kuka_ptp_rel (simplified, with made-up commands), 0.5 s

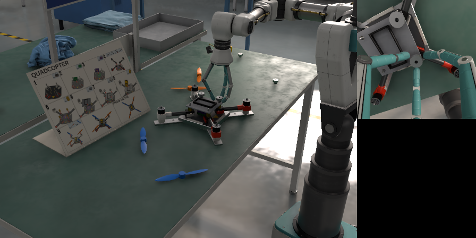R joints 92 8 -89 116 88 -92 -120, 419 143 87, 0 0 -100, -67 -74 0, 31, tips 0 -22 199, 19 11 199, -19 11 200. Torso joints 299. Base. Camera -512 1300 817, 62 -62 -49, -71 -71 0

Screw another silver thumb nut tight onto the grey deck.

PTP_REL {A1 -0.10, A2 -0.01, A3 0.06, A4 -0.12, A5 -0.04, A6 -0.01, A7 1.50}
GRIP(23.2)
SET_thumb({thumb_x 0.0, thumb_y 4.0, thumb_z 0.0})
SET_index({index_x -4.1, index_y -2.0, index_z 0.1})
SET_middle({middle_x 5.8, middle_y -2.9, middle_z -0.9})
